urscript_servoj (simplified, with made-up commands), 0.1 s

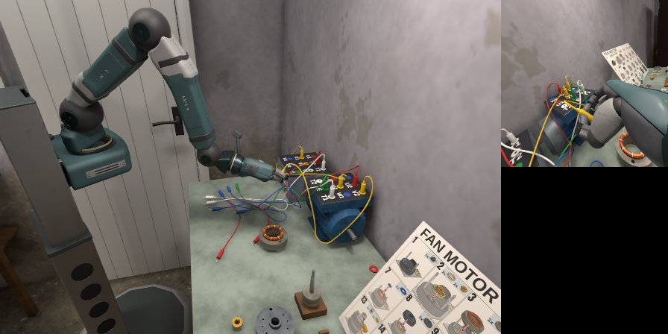R joints 50 44 123 -56 65, 470 -435 185, 84 -16 -52, -12 -99 10, 0, tips 17 37 105, 19 57 108, 7 45 63. Torso joints 754. Base. Camera -112 -967 657, 56 67 -49, 75 -66 -3
servoj([0.8773, 0.7649, 2.1483, -0.9812, 1.1360])
rq_move(255)
set_thumb([0.017, 0.037, 0.105])
set_index([0.019, 0.057, 0.108])
set_middle([0.007, 0.045, 0.063])
set_torso([0.754])
set_base([0.000, 0.000, 0.0000])

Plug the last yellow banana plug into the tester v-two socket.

servoj([0.8306, 0.7980, 2.1028, -0.9892, 1.1769])
set_thumb([0.020, 0.051, 0.097])
set_index([0.022, 0.043, 0.099])
